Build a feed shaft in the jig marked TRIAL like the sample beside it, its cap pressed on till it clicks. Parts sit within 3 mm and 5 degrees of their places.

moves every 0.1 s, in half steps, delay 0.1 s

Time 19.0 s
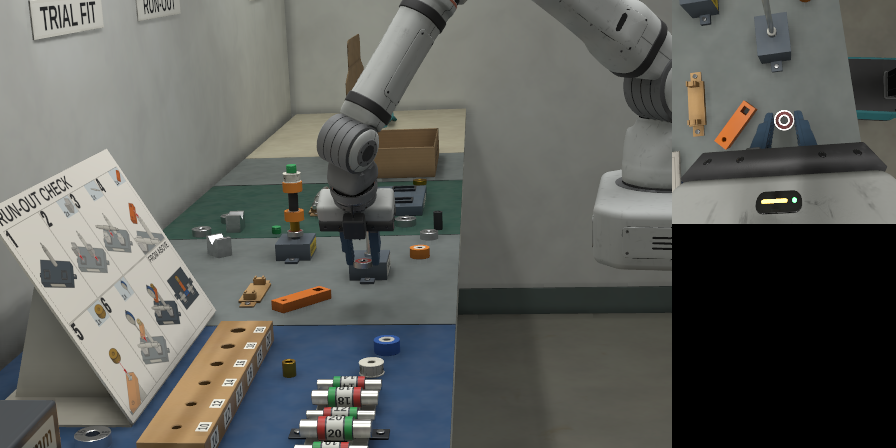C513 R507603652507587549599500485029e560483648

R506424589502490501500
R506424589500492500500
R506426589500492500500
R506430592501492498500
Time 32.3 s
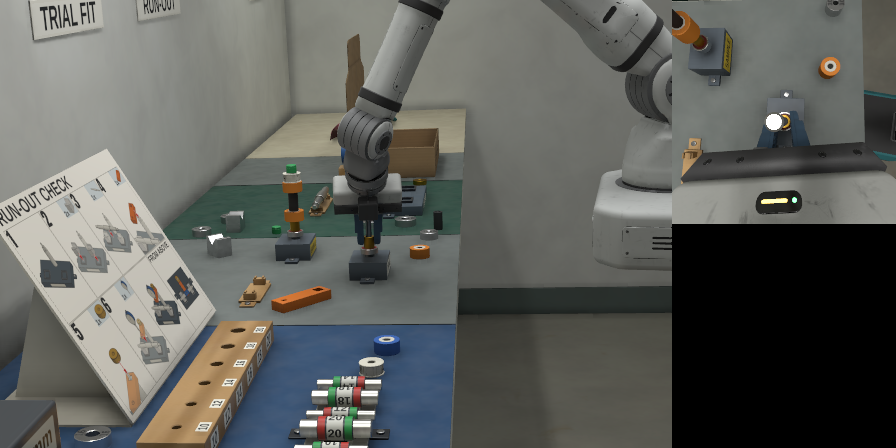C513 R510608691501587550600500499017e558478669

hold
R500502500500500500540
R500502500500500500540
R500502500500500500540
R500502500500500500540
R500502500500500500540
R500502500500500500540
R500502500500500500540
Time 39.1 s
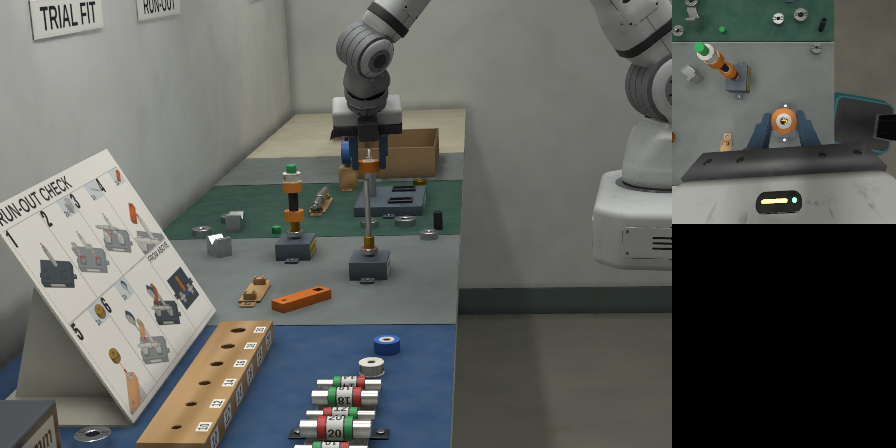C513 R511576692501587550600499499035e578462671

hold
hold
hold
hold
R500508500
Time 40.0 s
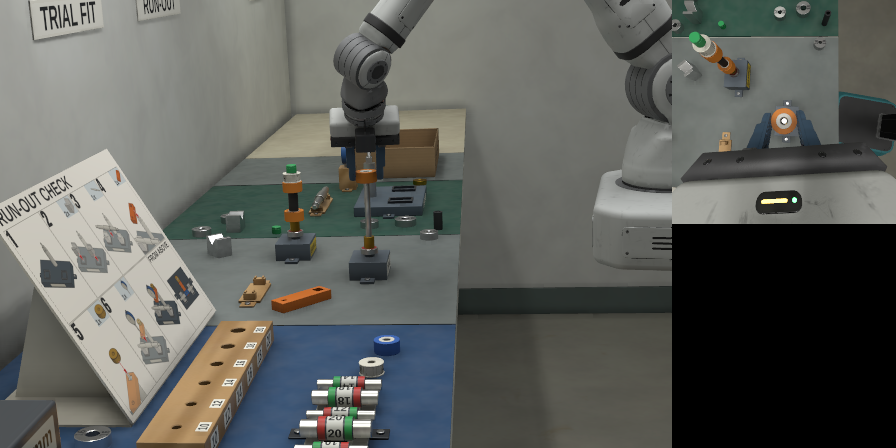C513 R510581691501587550600500499035e575464671

R500584500
R500588500
R500578500
R501556498
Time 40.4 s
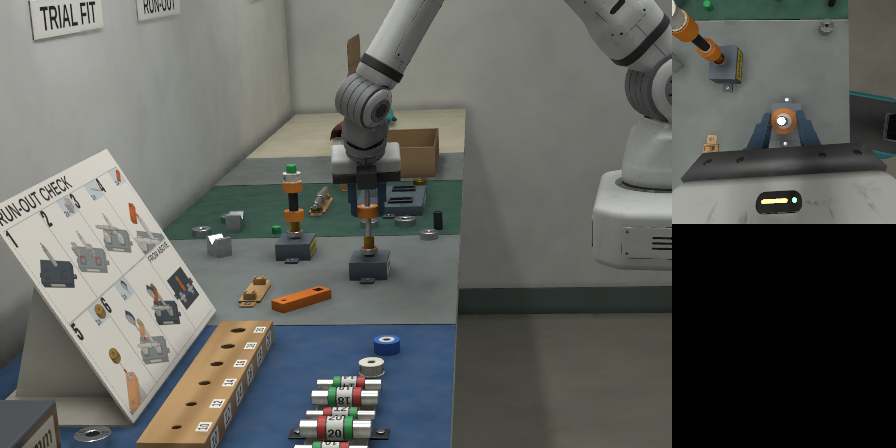C513 R510597691501587550600499499035e566471669

R501536498
R500516500
R500506500
hold
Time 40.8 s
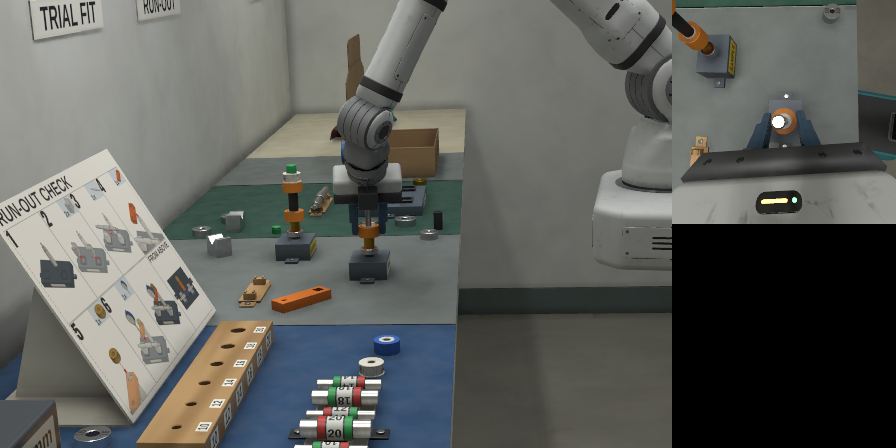C513 R510604691501587550600500499035e561476669

hold
R500500500500502500522
hold
hold
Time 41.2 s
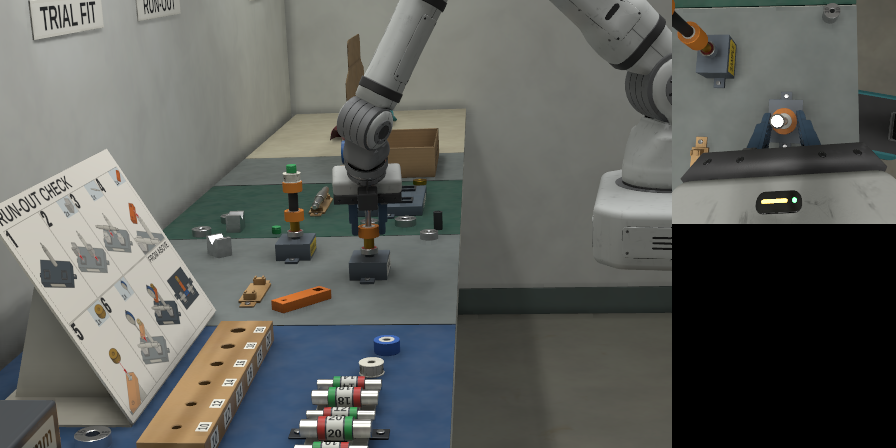C513 R510604691501587550600500498035e561476669

hold
hold
hold
R500494500
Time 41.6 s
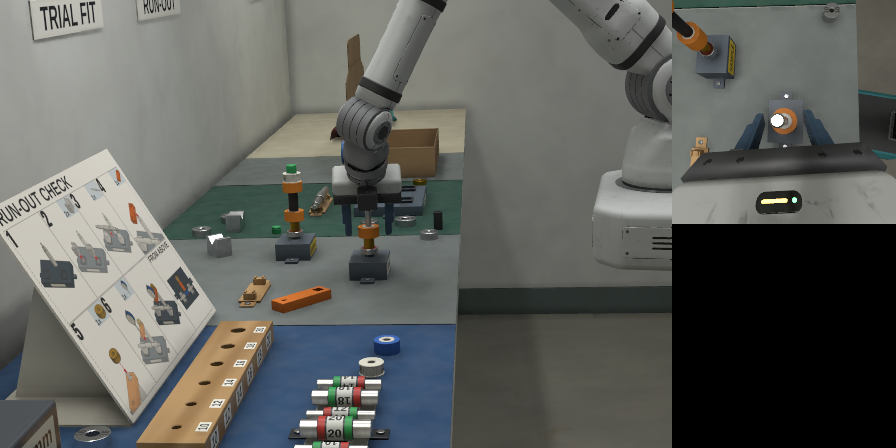C513 R510604691501587550600500498057e561476669

R502474501
R503452502
R512430521
R522422544
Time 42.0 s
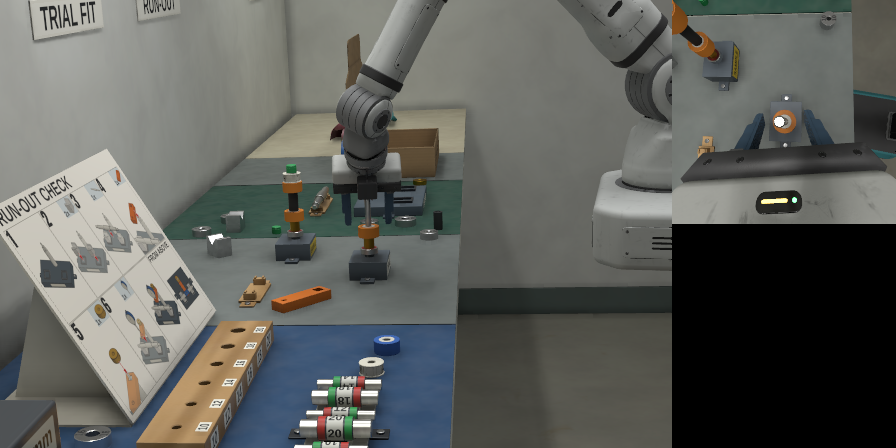C513 R511598691501587550600500498057e564473669

R535440573500506500500
R545466591500510500500
R549494601500514500500
R550506604500514500500
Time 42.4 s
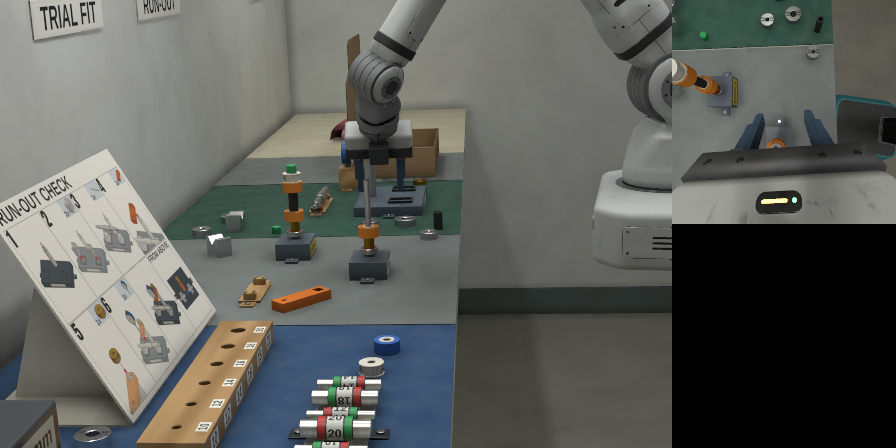C513 R518588706503587549600500494057e573465677

R551514605501514498500
R550516604503512500500
R551518603502512501500
R551518603500514500500
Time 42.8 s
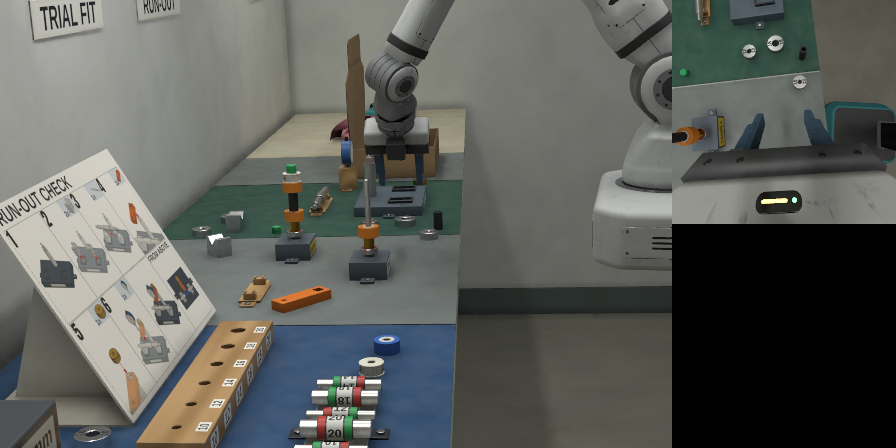C513 R528590727508587549599500485057e576463687

R551518603500514500500
R549520601501512498500
R550522600503512500500
R547524597502512501500
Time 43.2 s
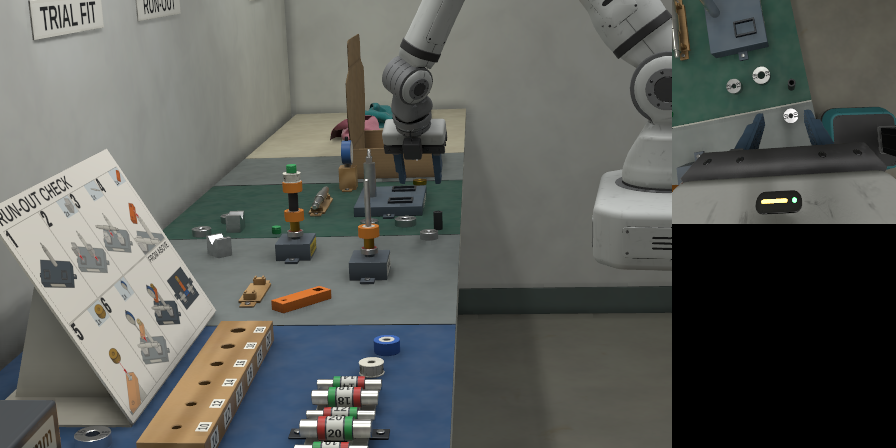C513 R538594747512587548597500476057e577464699

R541526585500512500500
R533528567500510500500
R520526540
R511524518
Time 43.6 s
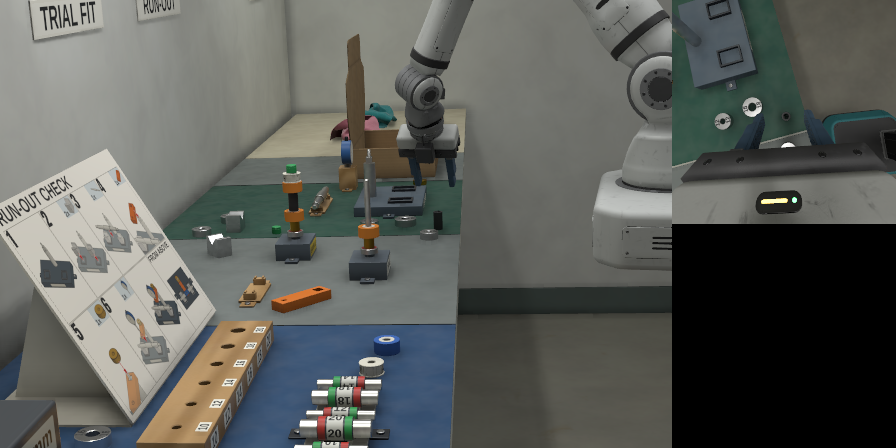C513 R546600762515587547595500468057e577468710

R502514504
R500506500
hold
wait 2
R498522499500500500479
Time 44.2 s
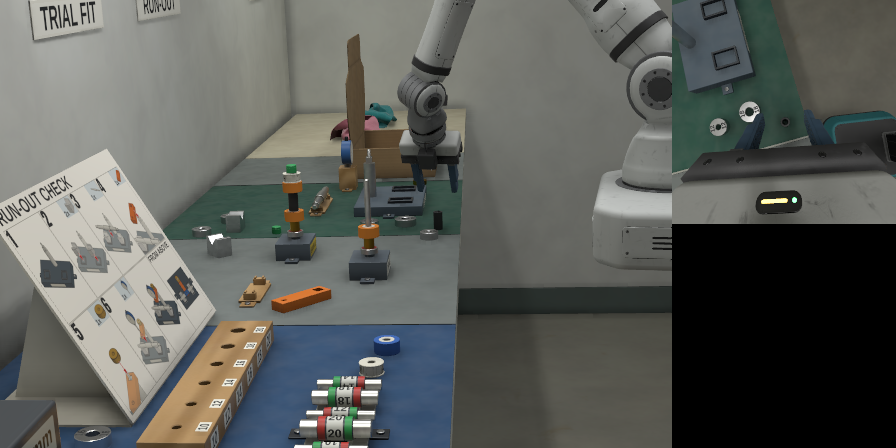C513 R547602764515587547595500468057e576470713

R497548498
R495570496
R497570498
R498556499
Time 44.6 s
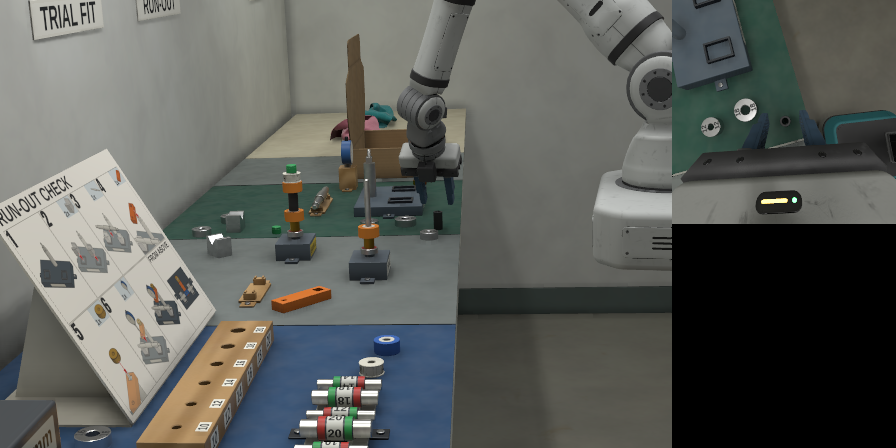C513 R546610763516587547595500468039e571475715

R500538500
R500518500
hold
hold
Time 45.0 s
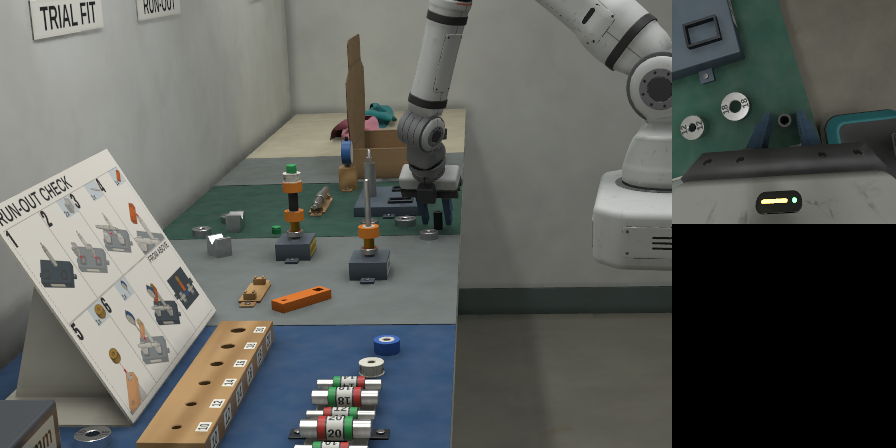C513 R546619763516587547595500468036e566482718

hold
hold
R500500500500500500464
hold
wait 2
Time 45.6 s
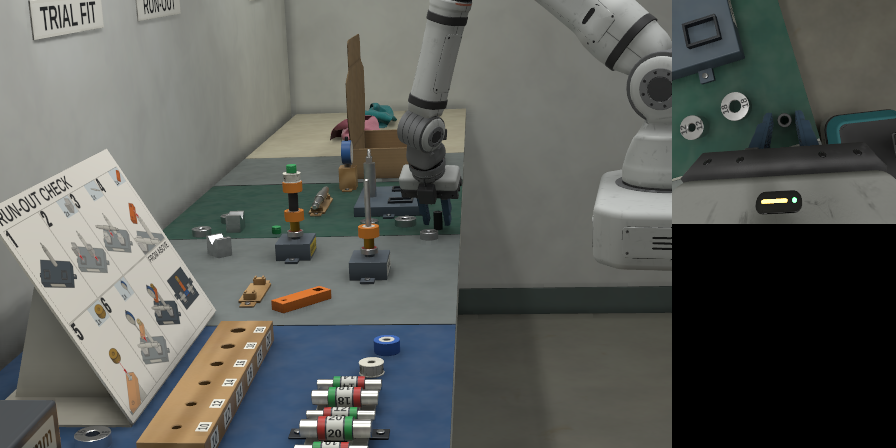C513 R546619763516587547595500468027e566482718

hold
hold
R499488494
R495468486
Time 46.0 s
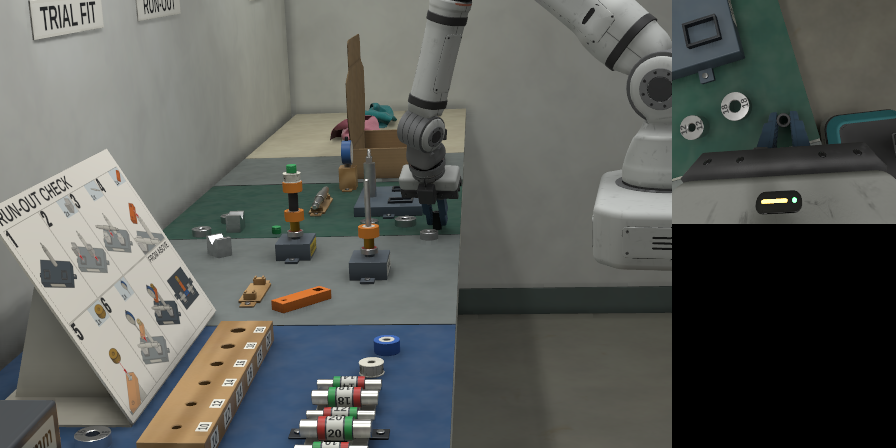C513 R546619763516587547595500468017e566482718

R485450469500498500500
R473440445500494500500
R463440423500490500500
R458442412500488500500
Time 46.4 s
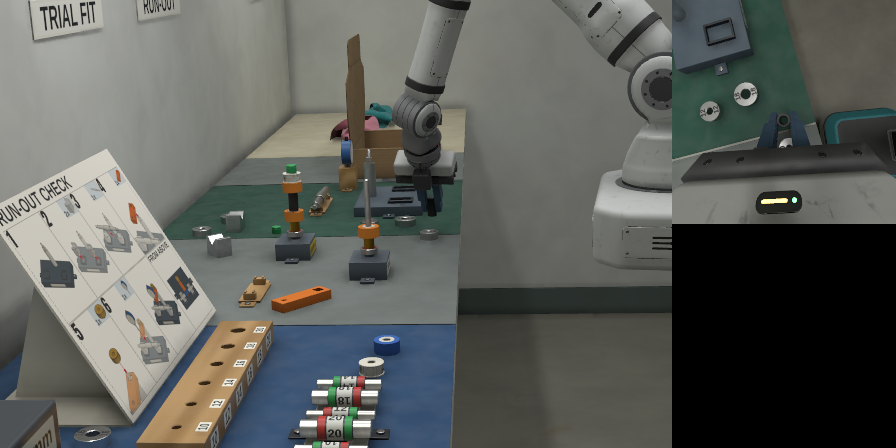C513 R542609756514587548596501471017e569475712

R458446409498488499500
R455446409498488499500
R455448407500488500500
R455448407500488500500
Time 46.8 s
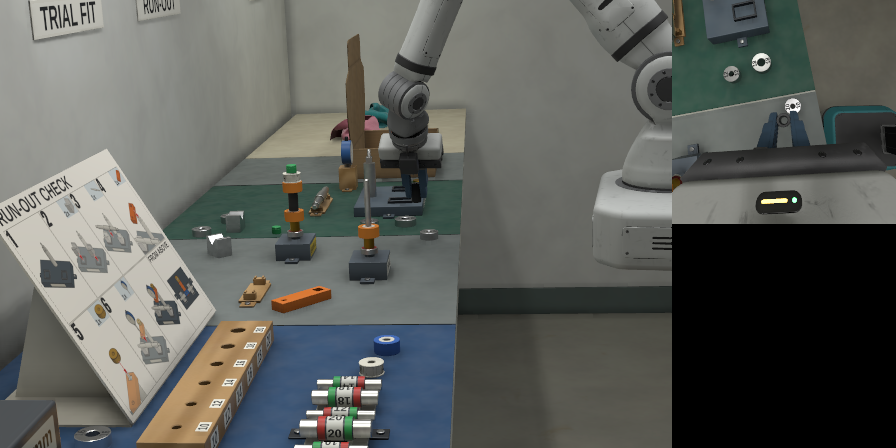C513 R533598738510587549598500479017e572468698

R456450408500488500500
R455448409500488500500
R456448408500488500500
R456448408498488499500
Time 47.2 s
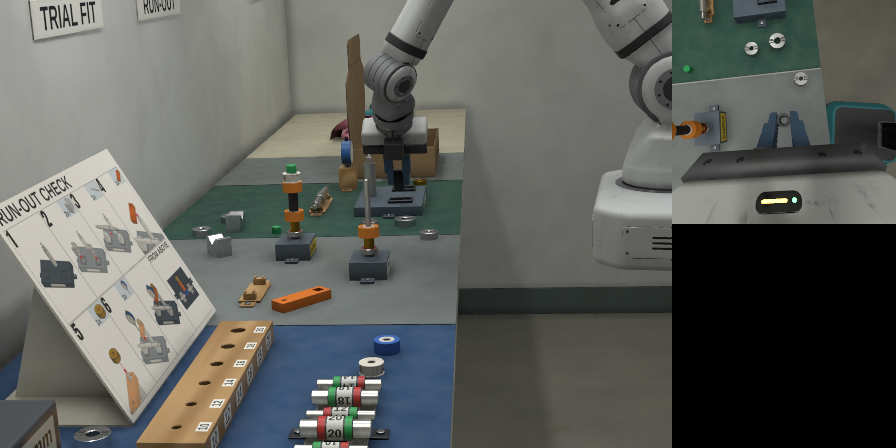C513 R524588719506586550599500487017e575463686

R456450408497488500500
R457452411499490502500
R460458416500490500500
R465466427500492500500
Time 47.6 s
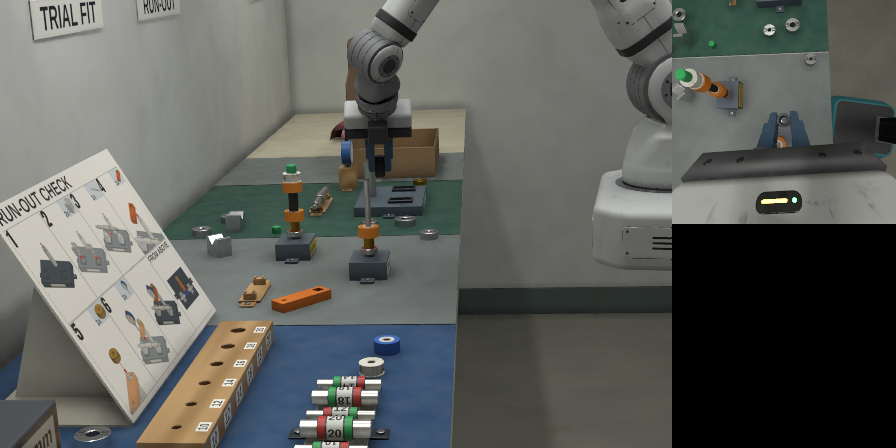C513 R516578701502587550600500495017e579461677

R473480445
R483494465500498500500
R492502481
hold
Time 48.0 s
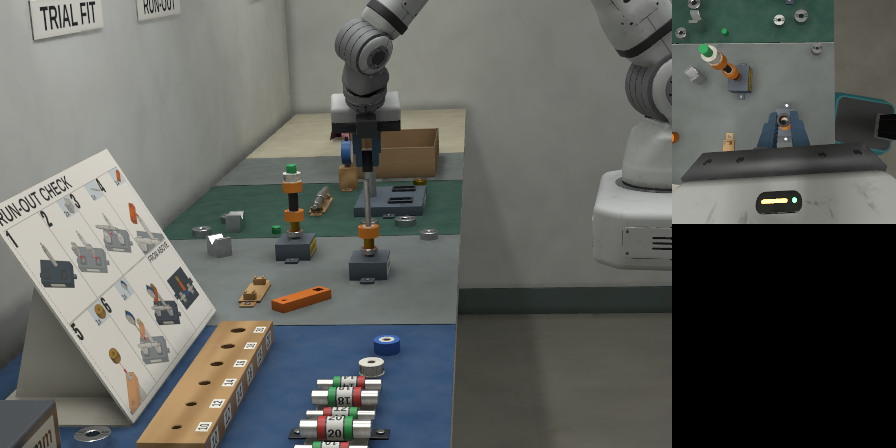C513 R511575691501586550600500498017e578461671

R500502500
hold
hold
hold
R500508500
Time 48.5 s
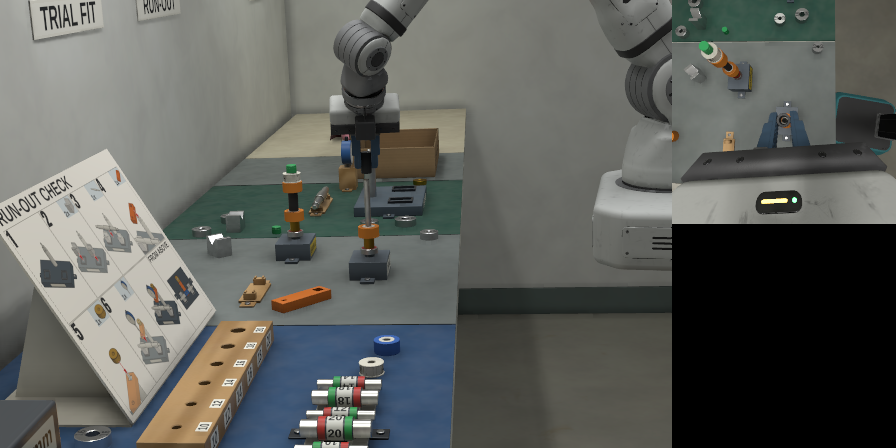C513 R510575691501587550600500498017e578462671

R500518500
R499528502
R499536502
R500552500
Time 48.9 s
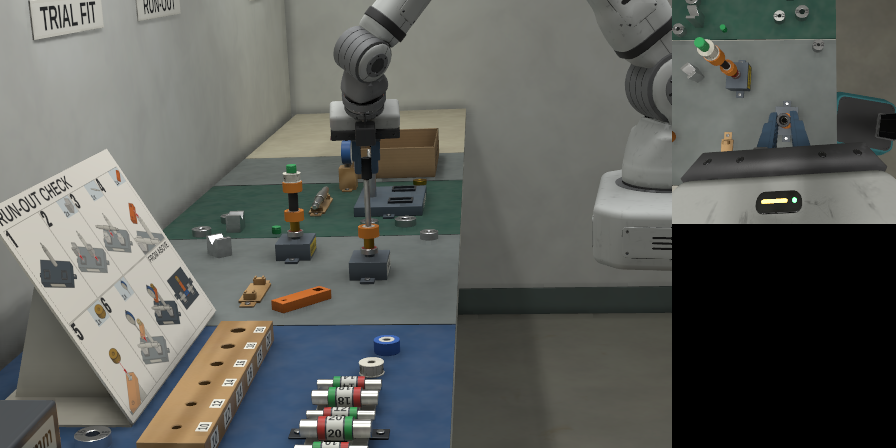C513 R510578691501586550600500498017e576463671

R501570498
R498574499
R498566499
R500548500
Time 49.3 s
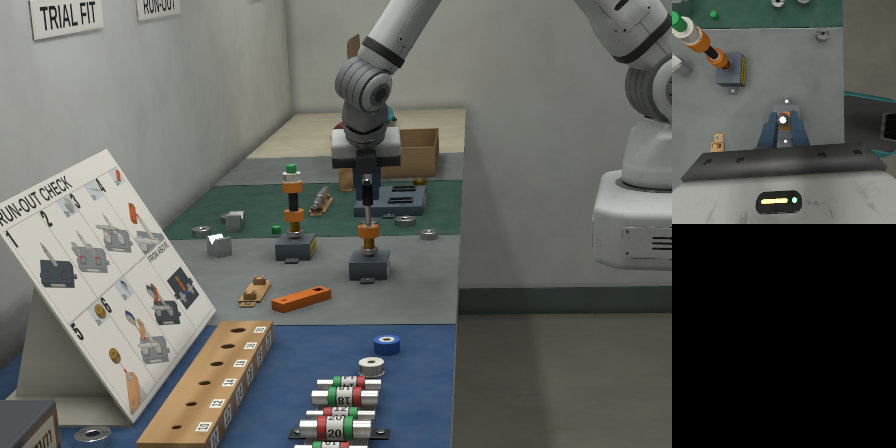C513 R510591691501586550600500498017e569468670

R500530500
R500514500
hold
hold
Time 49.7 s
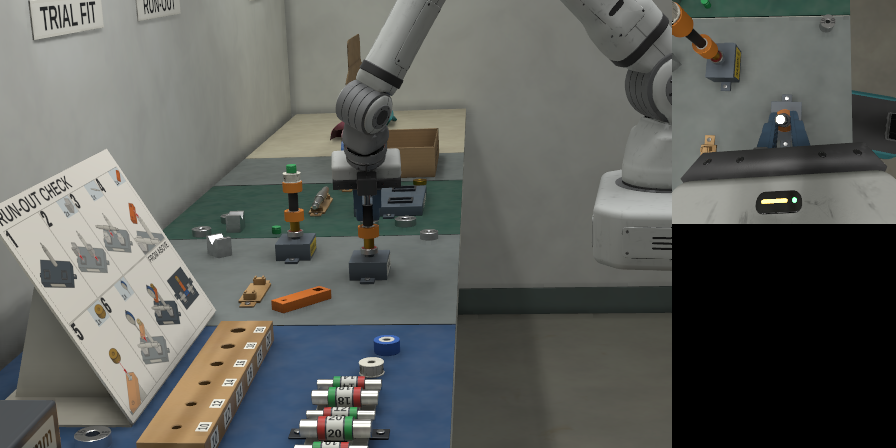C513 R510598691501586550600500498017e564472669

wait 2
R500498500500500500540
R500498500500500500540
R500500500500500500540
R500500500500500500537
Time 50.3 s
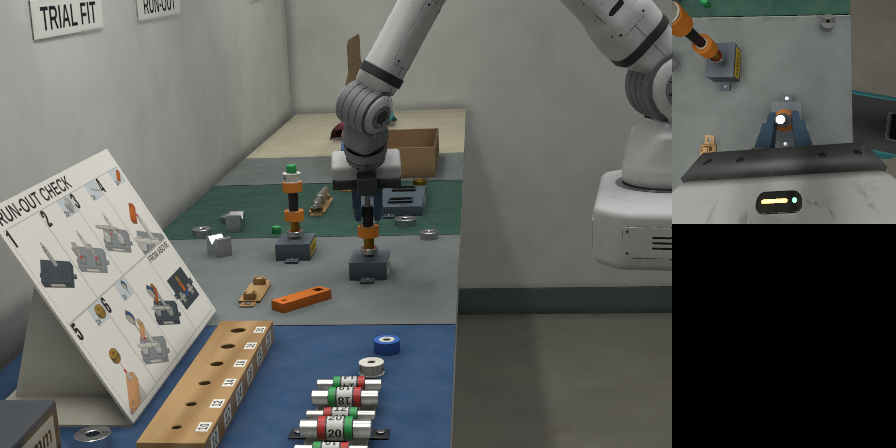C513 R510598691501586550600500498025e564472669

hold
hold
hold
hold
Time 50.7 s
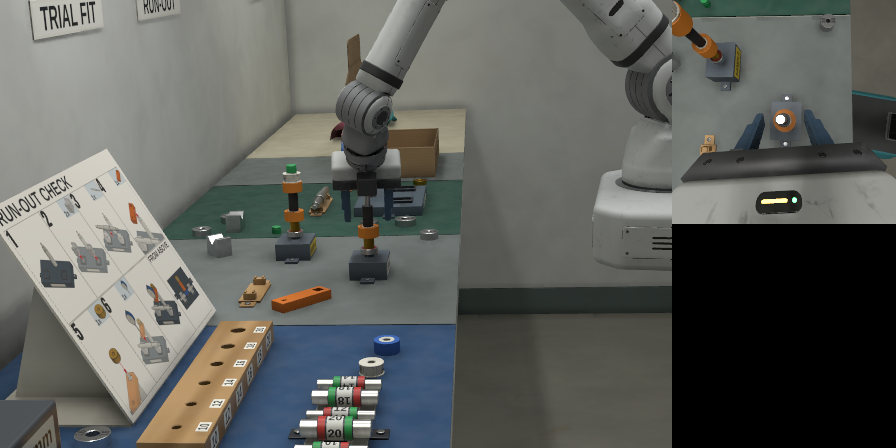C513 R510598691501586550600500498058e564472669

R502498497
R501490478
R494482458500498500500
R467478443500488500500
R439480442500476500500
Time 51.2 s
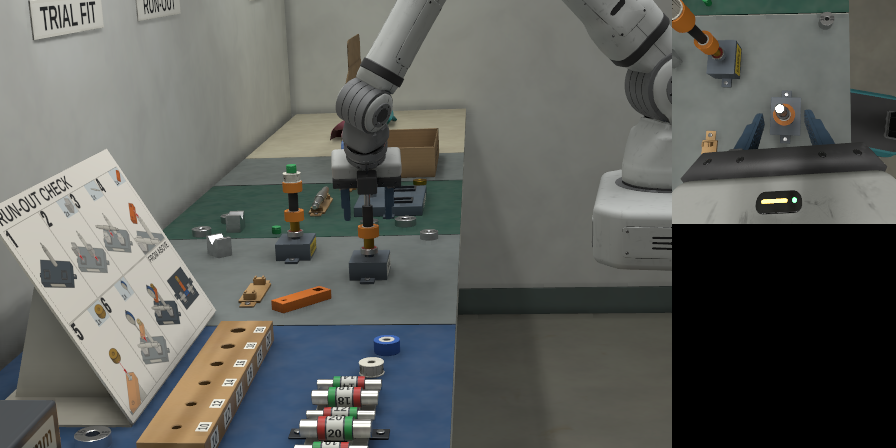C513 R510596687501587550600500499058e565472667

R411488459500466500500
R393498480500462500500
R387506498500462500500
R384508506500462500500
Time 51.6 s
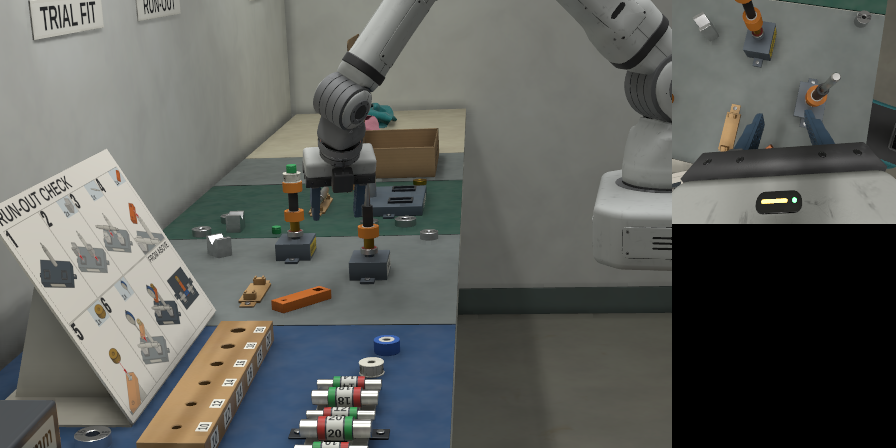C513 R494593679491587549598500519058e562476663

R386510510499460502500
R386510513499460502500
R386512515500460503500
R385512514502460501500
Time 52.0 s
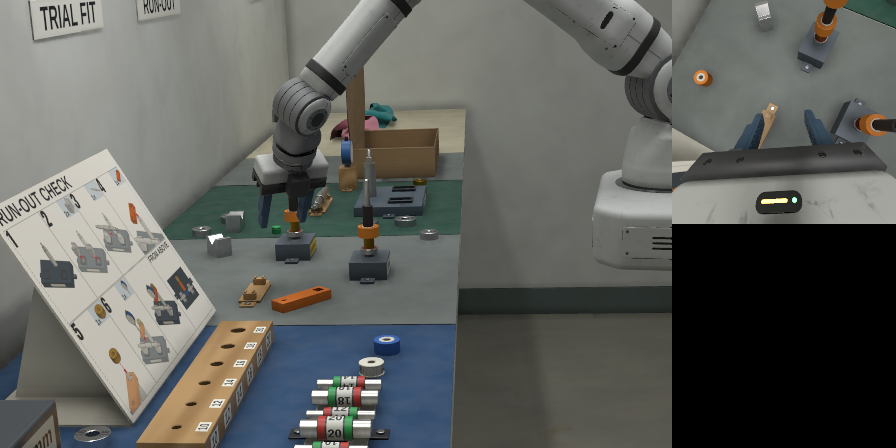C513 R471596680478587545590500544058e554484665

R386512513502460501500
R386512513499460502500
R388512514499460502500
R388512514499460502500
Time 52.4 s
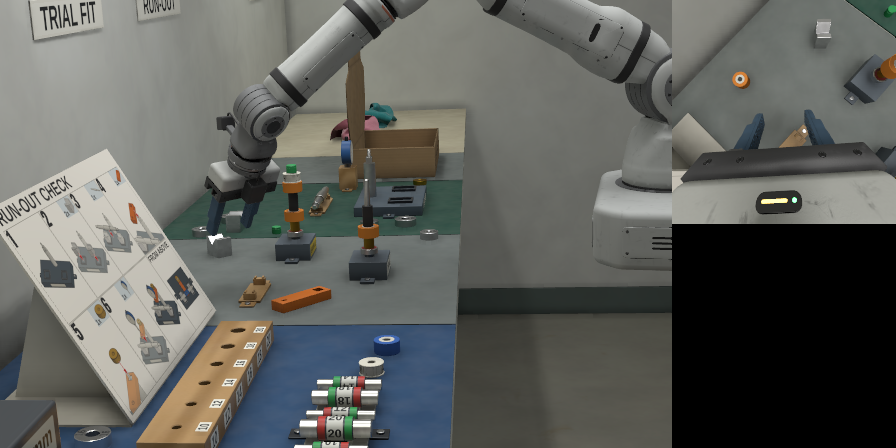C513 R448598683467587537575500567058e545496669

R388514514502462501500
R393518513502462501500
R407522511502468501500
R426524510499474502500
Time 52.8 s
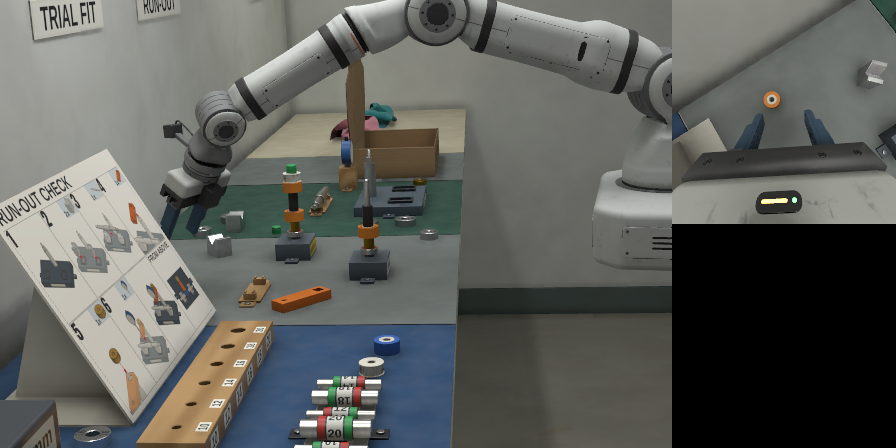C513 R426601685459587528555499584058e537515673

R455524507499484502500
R479524504
R493514500
hold
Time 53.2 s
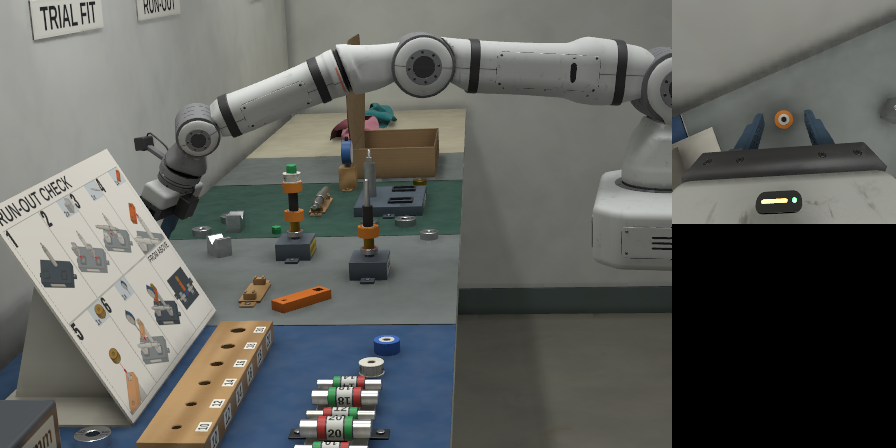C513 R416606686455587522544500590058e533533676

hold
hold
hold
R498520499500500500496
R497540498
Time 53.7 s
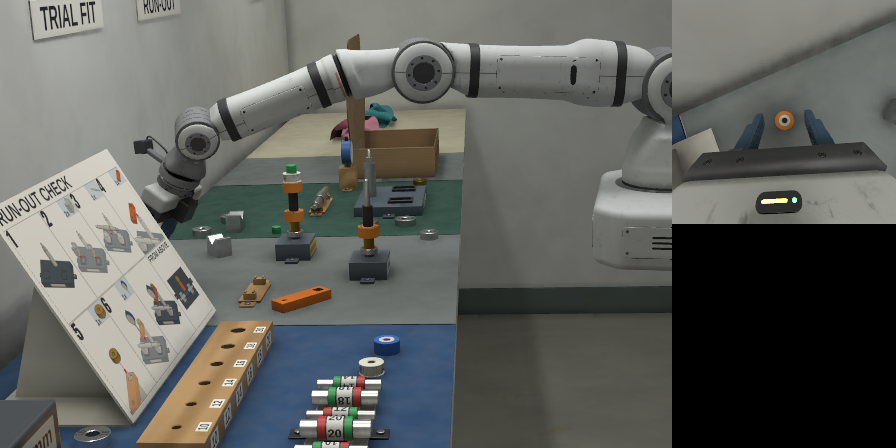C513 R415607686455587522544500590058e532535676

R497558498
R496556499
R500544500
R500530500
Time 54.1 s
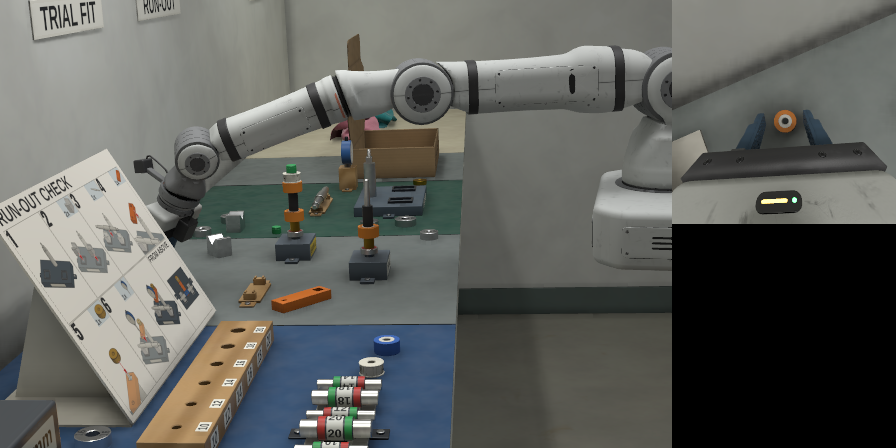C513 R415616686455587522544500590054e532545676

R500512500
hold
hold
hold
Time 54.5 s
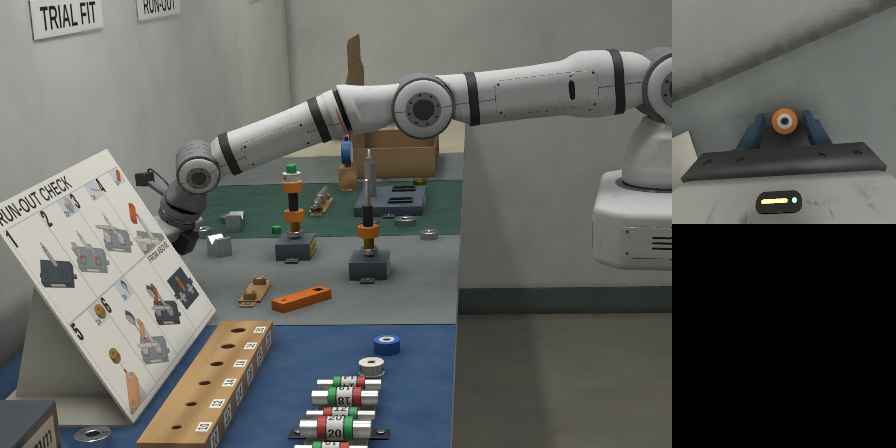C513 R415620686455587522544500590054e532549676

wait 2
R500500500500500500460
R500500500500500500460
R500500500500500500460
hold
R501498498500500500460
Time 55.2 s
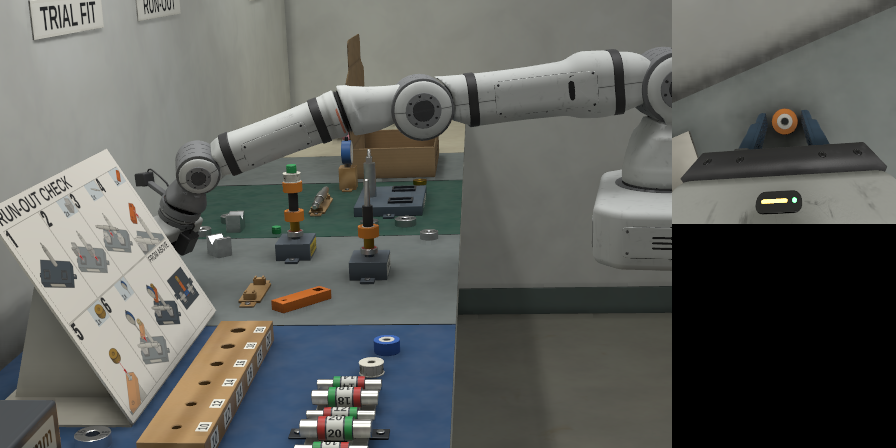C513 R415620686455587522544500590044e532549676

R501498498500500500465
hold
hold
R504490501
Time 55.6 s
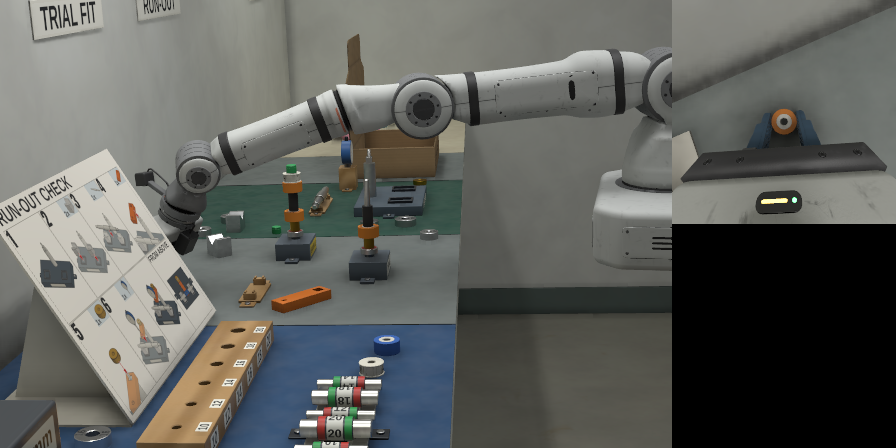C513 R415620686455587522544500590035e532549676

R513470502
R533450502500508500500
R562442504500520500500
R584444505500530500500
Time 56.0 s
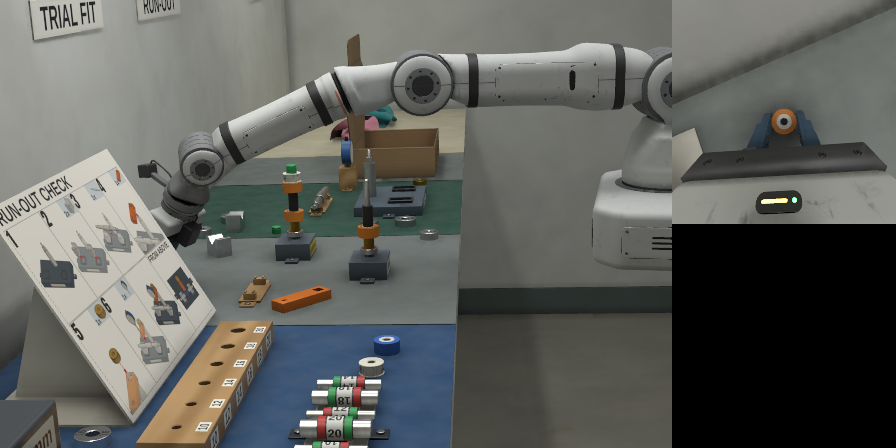C513 R417615686455587523545500589034e532536676

R598444506500536500500
R604448508498538499500
R607448507498540499500
R608450508500540497500
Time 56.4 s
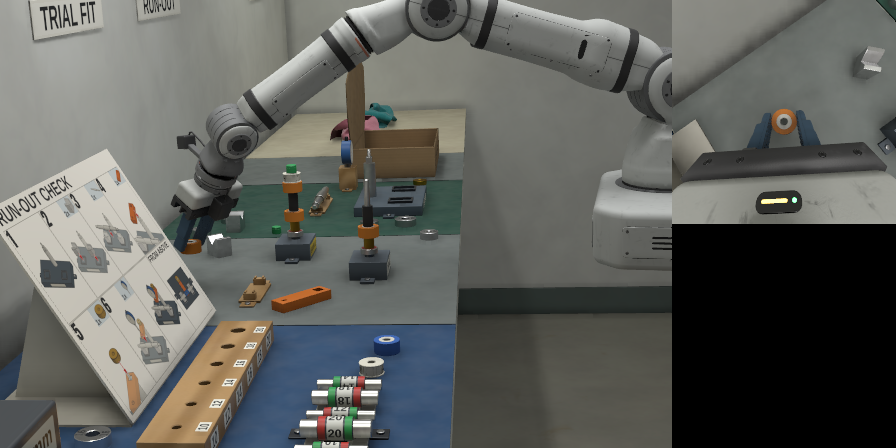C513 R436604687461586532564501577034e539508673

R610450507501540498500
R611452508501540498500
R611452508500540497500
R608452508500540497500
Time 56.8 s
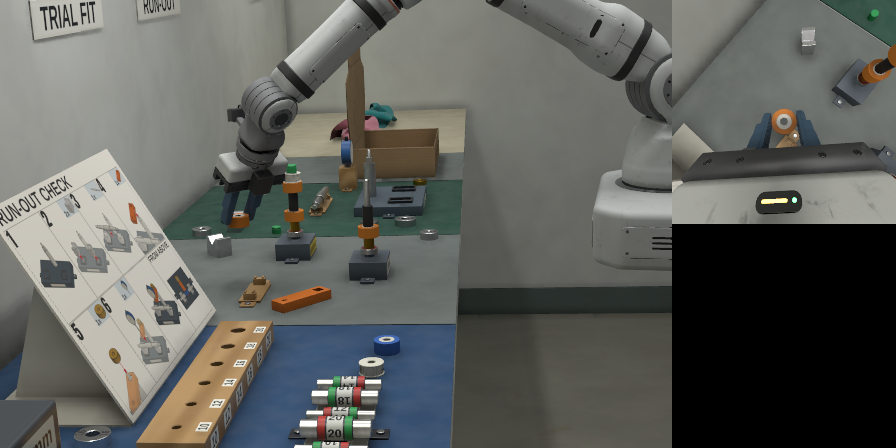C513 R457594688470586541582501557034e550489671

R610450507500542497500
R610450507501542498500
R610450507498542499500
R610452507498540499500
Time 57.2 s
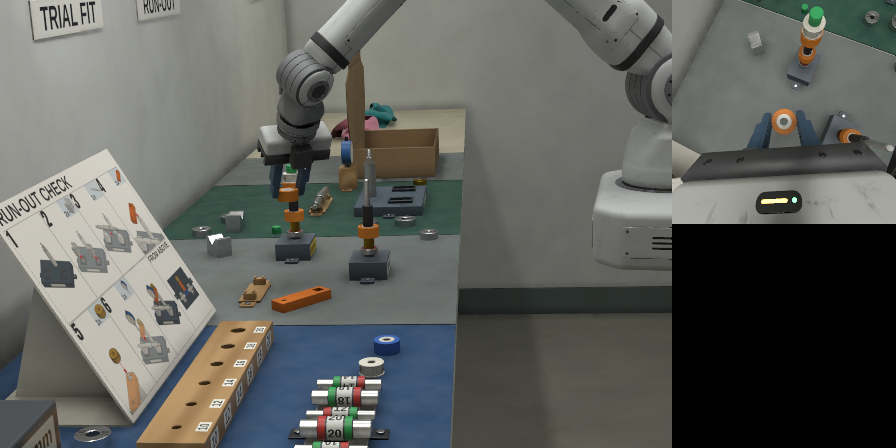C513 R479584690483586547594501533034e561475670

R610456507500540497500
R605462506501536498500
R592476504501530498500
R572492504500520497500
